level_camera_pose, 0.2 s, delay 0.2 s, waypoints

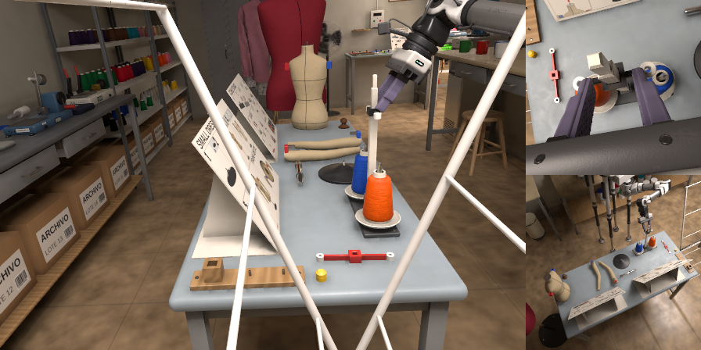R 244 190 825, -57 82 2, 3 0 100, 38. Base. Camera 467, -3 38 92, 100 8 0
R561547456443582502503500600038 B500500500

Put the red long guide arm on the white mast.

R569539448442582502503500600038
